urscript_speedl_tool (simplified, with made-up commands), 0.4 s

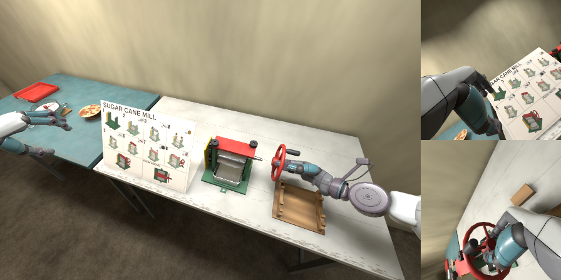R 253 511 348, -94 1 33, 25 70 67, 14, tips 22 33 153, 23 80 155, 9 56 79. L -501 394 364, 29 85 45, -45 53 -72, 71, tips 21 -12 153, 34 -104 155, 9 -104 154. Base. Head 0 48. Camera 657, 0 74 67, 100 0 0

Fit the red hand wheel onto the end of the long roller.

right: speedl(in_tool([-0.002, -0.006, 0.035, 0.01, 0.03, 0.03]), a=5)
right: rq_move(255)
right: set_thumb([0.000, 0.000, 0.000])
right: set_index([0.000, 0.000, 0.000])
right: set_middle([0.000, 0.000, 0.000])
left: speedl(in_tool([0.000, 0.000, 0.000, 0.00, 0.00, 0.00]), a=5)
left: rq_move(102)
left: set_thumb([0.000, 0.000, 0.000])
left: set_index([0.000, 0.000, 0.000])
left: set_middle([0.000, 0.000, 0.000])
set_base([0.000, 0.000, 0.000])
set_head([0.00, 0.00])
